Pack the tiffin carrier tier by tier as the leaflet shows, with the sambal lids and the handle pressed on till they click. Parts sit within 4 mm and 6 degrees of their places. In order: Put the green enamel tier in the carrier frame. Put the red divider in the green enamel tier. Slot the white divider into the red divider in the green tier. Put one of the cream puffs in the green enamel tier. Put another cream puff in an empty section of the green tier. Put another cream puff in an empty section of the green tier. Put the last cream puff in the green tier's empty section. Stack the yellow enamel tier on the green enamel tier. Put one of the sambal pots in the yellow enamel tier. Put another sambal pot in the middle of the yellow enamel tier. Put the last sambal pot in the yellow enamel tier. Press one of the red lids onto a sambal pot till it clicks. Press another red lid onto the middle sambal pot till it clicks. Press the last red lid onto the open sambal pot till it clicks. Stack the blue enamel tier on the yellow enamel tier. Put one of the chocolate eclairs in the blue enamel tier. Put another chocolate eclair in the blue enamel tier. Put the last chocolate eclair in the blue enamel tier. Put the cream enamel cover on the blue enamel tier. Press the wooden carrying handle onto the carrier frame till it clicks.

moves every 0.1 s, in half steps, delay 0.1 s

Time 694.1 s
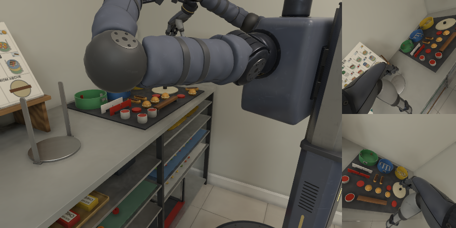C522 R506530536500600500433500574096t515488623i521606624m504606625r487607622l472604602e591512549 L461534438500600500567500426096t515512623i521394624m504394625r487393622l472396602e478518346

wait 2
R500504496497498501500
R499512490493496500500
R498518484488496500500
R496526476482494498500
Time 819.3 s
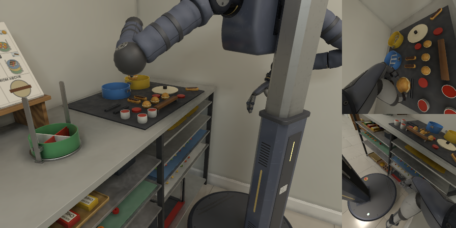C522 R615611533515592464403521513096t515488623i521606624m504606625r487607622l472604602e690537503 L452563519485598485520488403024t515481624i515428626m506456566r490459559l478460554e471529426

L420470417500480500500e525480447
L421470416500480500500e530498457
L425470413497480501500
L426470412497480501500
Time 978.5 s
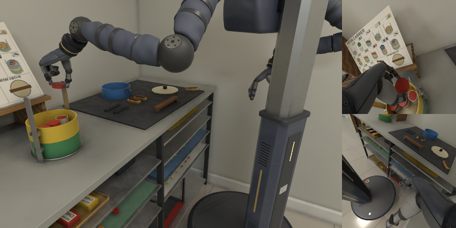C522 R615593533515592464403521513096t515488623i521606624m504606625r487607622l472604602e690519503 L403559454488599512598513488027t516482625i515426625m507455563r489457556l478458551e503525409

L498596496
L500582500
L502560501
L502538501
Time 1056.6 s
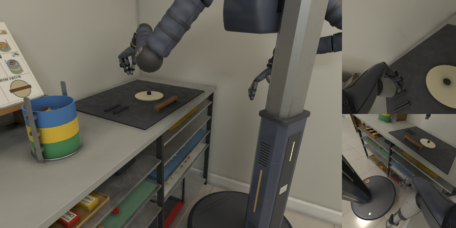C522 R615593532515592464403521513096t515488623i521606624m504606625r487607622l472604602e690519503 L449569553500600501588500453000t515459625i524449626m507449626r491459566l479461559e482537462

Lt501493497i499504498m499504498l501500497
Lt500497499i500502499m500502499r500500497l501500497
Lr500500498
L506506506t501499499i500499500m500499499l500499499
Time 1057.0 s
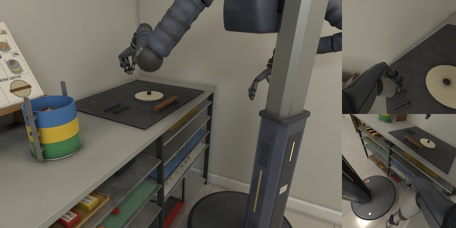C522 R615593533515592464403521513096t515488623i521606624m504606625r487607622l472604602e690519503 L449569553500600500588500453000t515458624i524450625m506450625r490460563l479461556e482537462

L516516520t500508500i501491501m500491500r500500501l500500501
L529528536500502500500t500517501i501483501m500484501r500500502l500500503
L541540550500504500500t500518501i501482500m500482501r500499503l500500503
L551552561500504500500t500512500i499488499r500500502l500500502
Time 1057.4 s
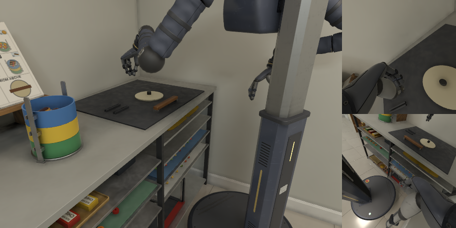C522 R615594533515592464403521513096t515488623i521606624m504606625r487607622l472604602e690519503 L454573558500600500588500452017t515470625i525438626m506437626r490460564l479461558e485540468

L557558570500504500500r500500502
L555556569i499498500l500500501
L549550560500502500500
L538538544502502501500
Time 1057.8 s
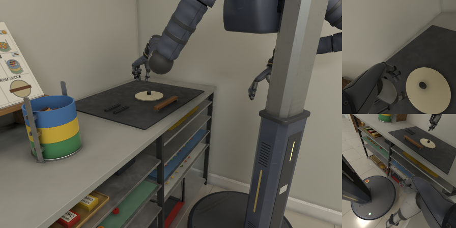C522 R615594533515592464403521513096t515488623i521606624m504606625r487607622l472604602e690519503 L465585572500600500587500450033t515478624i524429625m506429626r490459566l479461560e494543480

L526524529502502501500
L514514516
hold
hold
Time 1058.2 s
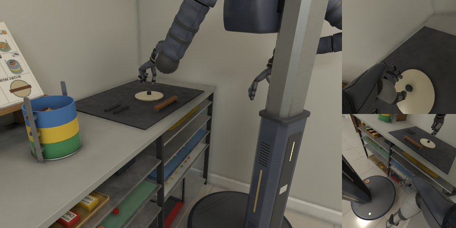C522 R615593533515592464403521513096t515488623i521606624m504606625r487607622l472604602e690519503 L470590578500600500586500449034t515478624i524429625m506429626r490459566l478461560e497544484

hold
hold
L498516499
L498534499498502499500
L500550500e501500503
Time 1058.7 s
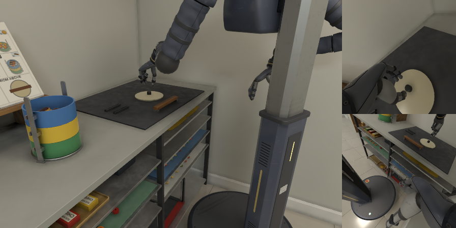C522 R615594533515592464403521513096t515488623i521606624m504606625r487607622l472604602e690519503 L469592578500600500586500449034t515478624i524429625m506429626r490459566l478461560e497544484

L500554500
L498548499
L501534498
L502516501
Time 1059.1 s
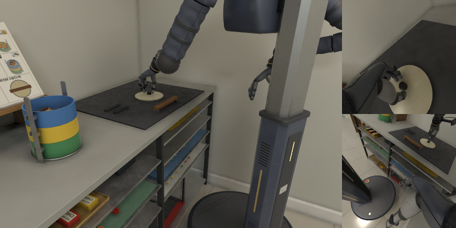C522 R615594533515592464403521513096t515488623i521606624m504606625r487607622l472604602e690519503 L469603578500600499586499449034t515478624i524429625m506429626r490459566l478461560e498544485

hold
hold
Lt500495500i500504500m500504500
Li500505500m500505500
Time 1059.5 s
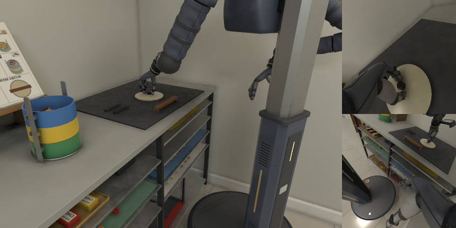C522 R615594533515592464403521513096t515488623i521606624m504606625r487607622l472604602e690519503 L469603578500600500586500449034t514478624i524429625m506429625r490459566l478461560e498544485

Lt501494500i500505500
L499506497t501494500i500505500m500505500
Lt501494500i500506500m500505500
Lt501493500i500506500m500505500
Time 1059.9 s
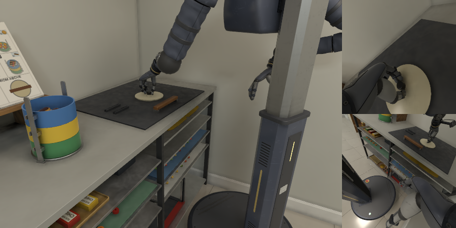C522 R615594533515592464403521513096t515488623i521606624m504606625r487607622l472604602e690519503 L470603578500600500586500448024t514474625i524434626m506436625r490459566l478461560e498544485

Lt500493499i500507499m500505500
Lt500497499i500507499m500502500
Lt500495499i500501500
Lt501489497i499503499m500504498r500500499l500500499
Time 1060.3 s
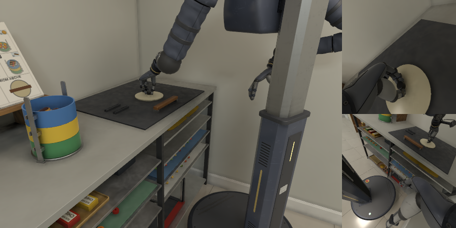C522 R615594533515592464403521513096t515488623i521606624m504606625r487607622l472604602e690519503 L470603578500600500586500448018t515473625i524440626m506439626r490459566l478461560e498544485

Lt502482495i498505498m500506497r500500497l501500497
Lt502479493i498508497m500508496
L499504497t502480494r500500497l501499497
L498496499r500500497
L498484499m499509496l500500498
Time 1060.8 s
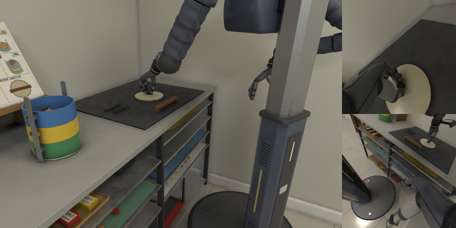C522 R615594533515592464403521513096t515488623i521606624m504606625r487607622l472604602e690519503 L470603578500600500586500448016t515470624i524440625m506439625r490459563l479460557e498544485

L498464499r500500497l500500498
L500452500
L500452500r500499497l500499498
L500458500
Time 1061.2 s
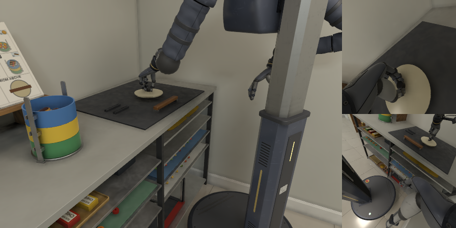C522 R615593533515592464403521513096t515488623i521606624m504606625r487607622l472604602e690519503 L470596578500600500586500449015t515470624i524440625m505439625r490459559l479460554e497544484

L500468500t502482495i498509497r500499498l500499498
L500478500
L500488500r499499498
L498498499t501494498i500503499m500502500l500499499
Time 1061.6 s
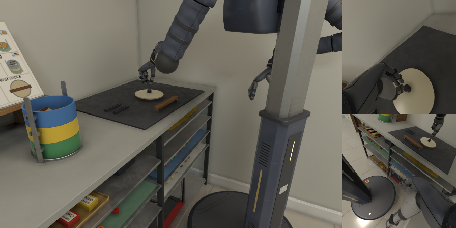C522 R615593533515592464403521513096t515488623i521606624m504606625r487607622l472604602e690519503 L470590578500600500586500449000t516456621i522446623m505447622r490458557l478459552e496543484

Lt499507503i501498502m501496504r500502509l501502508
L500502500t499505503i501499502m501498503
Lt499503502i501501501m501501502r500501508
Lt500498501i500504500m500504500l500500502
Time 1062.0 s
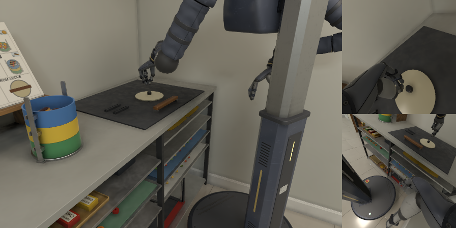C522 R615594533515592464403521513096t515488623i521606624m504606625r487607622l472604602e690519503 L469590578500600500586500449001t515461624i523445625m506445625r490460565l479461559e496543484

Li500505500m500504500
Lt500508500i500493500m500492500
Lt500517500i500484500m500483500
Lt500517500i500484500m500482500
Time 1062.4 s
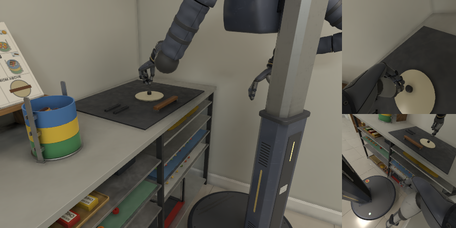C522 R615593533515592464403521513096t515488623i521606624m504606625r487607622l472604602e690519503 L469590578500600500586500449000t515461624i524447626m506446625r490460566l479461560e496543484

Li500488500
hold
hold
hold
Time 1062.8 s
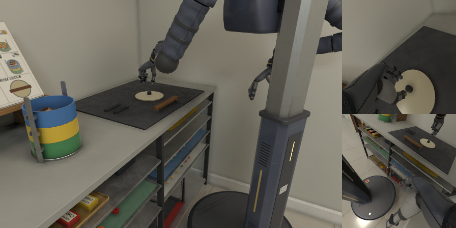C522 R615594533515592464403521513096t515488623i521606624m504606625r487607622l472604602e690519503 L469590578500600500586500449033t515477624i524430625m506429625r490460566l479461560e496543484

hold
L500504500
L501520498
L504538498
L503552499
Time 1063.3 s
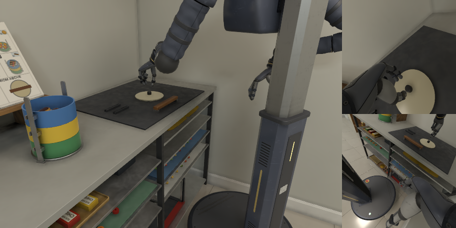C522 R615594533515592464403521513096t515488623i521606624m504606625r487607622l472604602e690519503 L470593578500600500586500449034t515478624i524429625m506428625r490460566l479461560e497544484

L502554501
L503546499
L501532498
hold
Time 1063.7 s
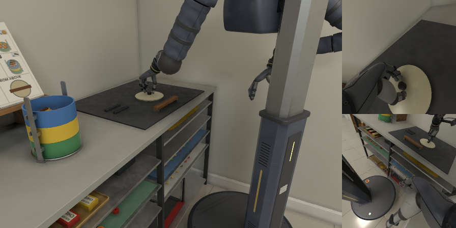C522 R615594533515592464403521513096t515488623i521606624m504606625r487607622l472604602e690519503 L470603578500600500586499449034t515478624i524429625m506428625r490460566l479461560e499545485

L501506498500498500500
hold
Lt500495500i500505500m500504500
hold
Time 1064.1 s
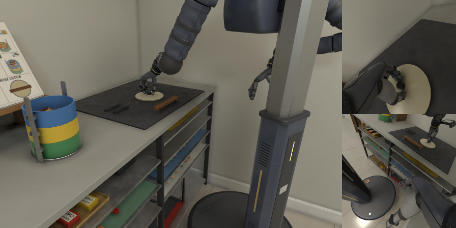C522 R615594533515592464403521513096t515488623i521606624m504606625r487607622l472604602e690519503 L470604578500600500586500449034t515478624i524429625m506429625r490460566l479461560e500545485

Li500505500m500504500
Lt501494500i500506500m500504500
Li500506500m500504501
Lt500494500i500507500m500504501
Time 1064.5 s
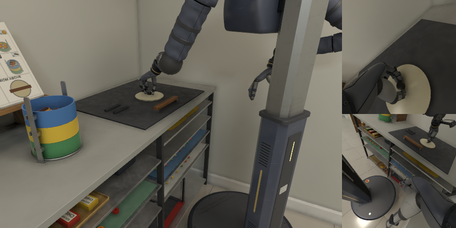C522 R615594533515592464403521513096t515488623i521606624m504606625r487607622l472604602e690519503 L470603578500600501586500449025t515474625i524434626m506434625r490460566l479461560e500545485

Lt500494499i500507499m500505500
Lt500498499i500508499m500506499
L499510497i499508499m500503499
Lt500497499i499501499m500502499
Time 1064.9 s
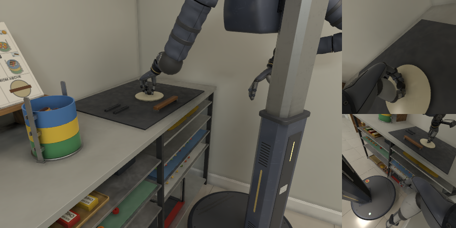C522 R615594533515592464403521513096t515488623i521606624m504606625r487607622l472604602e690519503 L470603578500600501586501449018t515473625i524441626m507439626r490460566l479461560e500545485

Lt501487497i499503498m500504498r500500498l500500499
Lt502479494i498506497m499507497r500500497l500500497
Lt503475493i498509497m499510496r500500497l501500497
Lt502478493i498510497r500500497
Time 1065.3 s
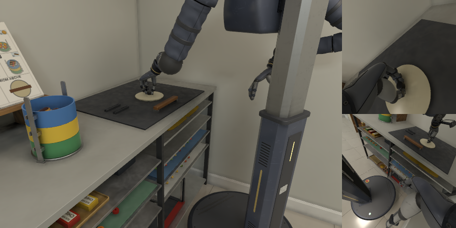C522 R615594533515592464403521513096t515488623i521606624m504606625r487607622l472604602e690519503 L470603578500600500586500449016t515471624i524441625m506439625r490460564l479461558e500545485

Lr500500497l501499498
Lr500500497l500500498
Lr500500497l500500498
L499508497r500499497l500500498
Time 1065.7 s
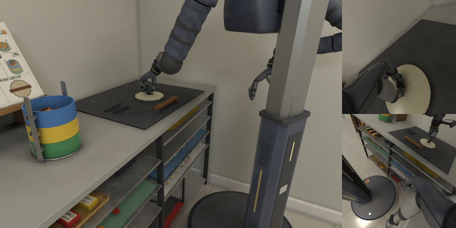C522 R615594533515592464403521513096t515488623i521606624m504606625r487607622l472604602e690519503 L470603578500600500586500449015t515470624i523441625m506439625r490460561l479460555e500545485

L499504497
L499500497r500499498l500499498
hold
hold
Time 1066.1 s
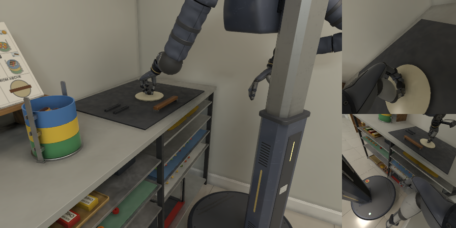C522 R615594533515592464403521513096t515488623i521606624m504606625r487607622l472604602e690519503 L470603578500600500586500449015t515470624i524441625m506439625r490459558l478460553e500545485

Lr500499499l500499499
L498498499
L498496499
L500492500m500511495r499499499
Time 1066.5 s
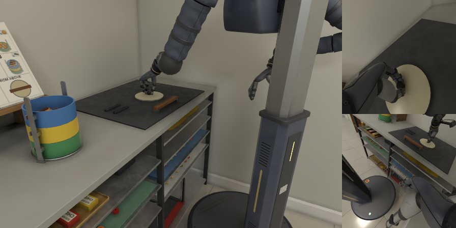C522 R615593533515592464403521513096t515488623i521606624m504606625r487607622l472604602e690519503 L470603578500600500586500449015t515470624i524441625m506439625r490458557l478458551e499545485

L502488501
L502488501
L500492500
hold
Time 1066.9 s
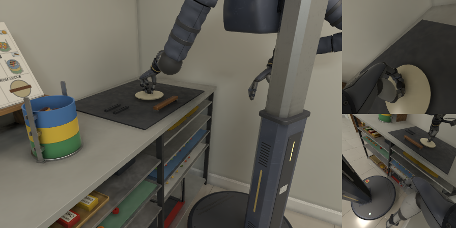C522 R615593533515592464403521513096t515488623i521606624m504606625r487607622l472604602e690519503 L470601578500600500586500449015t515470624i524441625m507439625r489457556l478458551e499545485

hold
L500486500
L500470500
L500458500
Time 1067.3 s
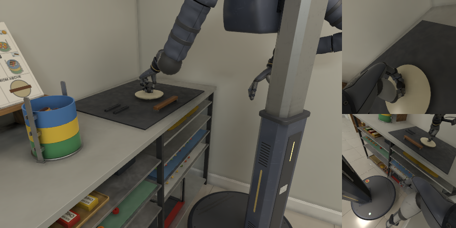C522 R615593533515592464403521513096t515488623i521606624m504606625r487607622l472604602e690519503 L470598578500600500586500449015t515470624i524441625m507439625r489457556l478458551e499545484

L500454500
L500460500e487494499
L500472500
L500486500
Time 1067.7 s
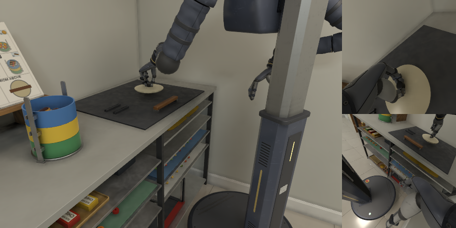C522 R615593533515592464403521513096t515488623i521606624m504606625r487607622l472604602e690519503 L470591578500600500586500449015t515470624i524441625m507439625r489457556l478458551e497544484

hold
hold
L498484496
L493466488
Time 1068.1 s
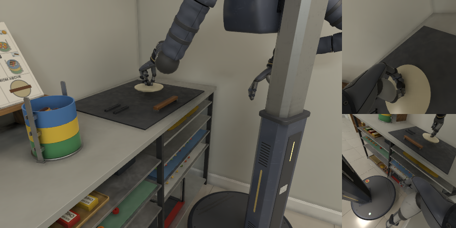C522 R615594533515592464403521513096t515488623i521606624m504606625r487607622l472604602e690519503 L470589578500600500586500449015t515470624i524441625m507439625r489457556l478458551e496544484

L481456466500496500500
L471454445500494500500
L461456425500492500500
L454460413500490500500
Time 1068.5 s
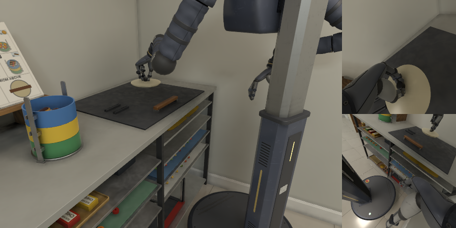C522 R615594533515592464403521513096t515488623i521606624m504606625r487607622l472604602e690519503 L464580567500600500588500453015t515470624i524441625m507439625r489457556l478458551e492543475

L453464407500490500500e469488423
L452464409500490500500e467482422
L452462409500490500500
L452462409498490499500
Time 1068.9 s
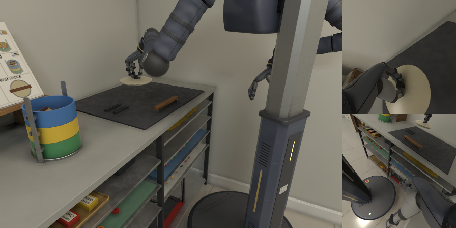C522 R615594533515592464403521513096t515488623i521606624m504606625r487607622l472604602e690519503 L454572547500600501591501459015t515470624i524441625m507439625r489457556l478458551e486540458

L452464409498490499500
L452464409500490500500
L452464409500490500500
L452462409499490502500
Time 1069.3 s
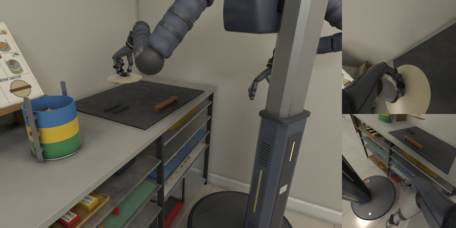C522 R615593533515592464403521513096t515488623i521606624m504606625r487607622l472604602e690519503 L443564528500600501594500466015t515470624i524441625m507439625r489457556l478458551e483534441

L452462409499490502500e490452424
L453464407500490500500
L453464407500490500500
L452462409498490499500
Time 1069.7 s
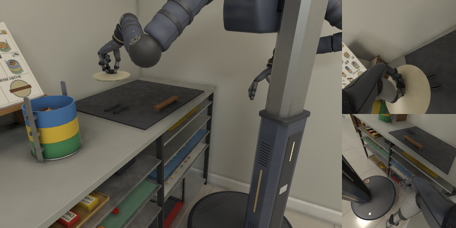C522 R615594533515592464403521513096t515488623i521606624m504606625r487607622l472604602e690519503 L433556508499600501596501473015t515470624i524441625m507439625r489457556l478458551e482524425

L452462409497490501500
L452464409499488502500
L452464409500488500500
L452462409500490500500
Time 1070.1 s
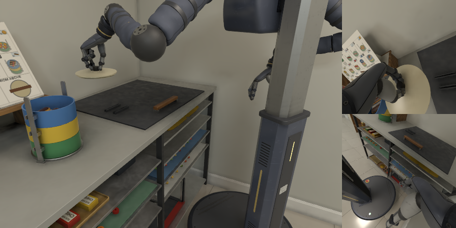C522 R615594533515592464403521513096t515488623i521606624m504606625r487607622l472604602e690519503 L423549489499600501598501481015t515470624i524441625m507439625r489457556l478458551e486519414

L452462409499490502500
L453464407499490502500
L453464407498490499500
L452462409498490499500
